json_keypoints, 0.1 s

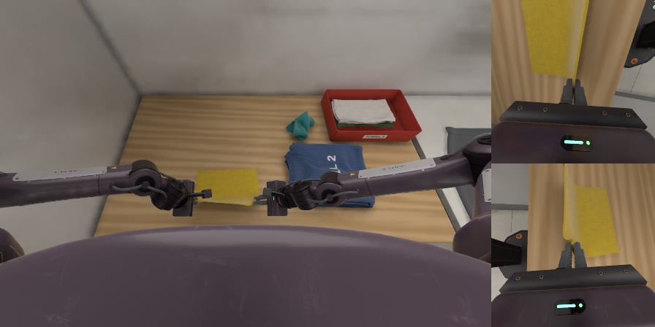R 329 -44 128, 16 59 -79, 98 0 21, 5. L 328 188 130, 21 -7 -98, -98 0 -21, 3. Base. Head 0 62. Camera 119 0 816, 47 0 -88, 0 -100 0
{"right": {"points": [309.6, -115.4, 222.7, 317.0, -44.4, 125.4, 341.9, -44.3, 130.7]}, "left": {"points": [302.4, 196.5, 247.2, 316.3, 187.9, 127.8, 338.8, 187.9, 132.6]}, "base": [0.0, 0.0, 0.000], "head": [0.001, 1.082]}

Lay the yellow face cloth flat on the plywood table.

{"right": {"points": [319.3, -115.2, 223.3, 324.1, -45.1, 125.2, 350.6, -44.9, 130.3]}, "left": {"points": [312.5, 196.5, 247.5, 324.7, 188.0, 128.0, 344.4, 188.1, 131.7]}, "base": [0.0, 0.1, 0.000]}
